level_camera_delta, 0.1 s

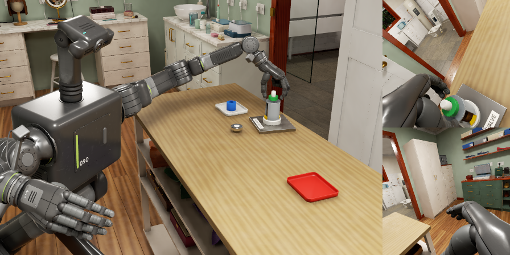R -198 472 665, 75 58 32, 55 -28 -79, 96, tips 15 -12 123, 21 106 124, 4 106 125, -13 107 122, -28 104 102. L 314 567 1547, 0 100 0, -95 0 30, 51, tips 15 -14 124, 24 -80 125, 7 -80 125, -10 -40 66, -21 -39 60. Base. Camera 699, -1 41 91, 100 2 0

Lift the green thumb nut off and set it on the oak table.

R500500500500500500500 L501500500499542499490t500495500i500505500m500505500r500500499l500500500 B500500500
